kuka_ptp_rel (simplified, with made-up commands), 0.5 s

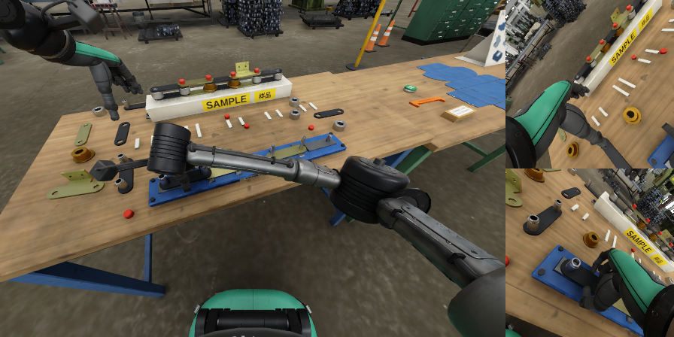R joints 74 1 -76 100 31 -90 66, 430 180 24, 0 3 -100, 93 37 1, 19, tips 17 22 108, 17 68 109, 6 45 63, -10 43 56, -22 42 51. L joints 86 70 -54 109 69 -82 35, 548 308 180, 1 1 -100, -100 0 -1, 96, tips 15 12 123, 21 -106 124, 4 -106 125, -13 -107 122, -28 -104 102. Torso joints 199. Base. Head 0 40. Camera 161 0 391, 64 0 -77, 0 -100 0

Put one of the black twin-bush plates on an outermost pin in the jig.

R: PTP_REL {A1 -0.03, A2 -0.01, A3 0.08, A4 -0.15, A5 0.32, A6 0.10, A7 -0.31}
R: GRIP(21.4)
R: SET_thumb({thumb_x 0.6, thumb_y -15.2, thumb_z 6.3})
R: SET_index({index_x -3.0, index_y 16.9, index_z 7.2})
R: SET_middle({middle_x 0.0, middle_y 0.0, middle_z 1.2})
R: SET_ring({ring_x 0.1, ring_y -1.2, ring_z 0.4})
L: PTP_REL {A1 0.01, A2 0.04, A3 0.01, A4 0.09, A5 0.01, A6 -0.03, A7 0.05}
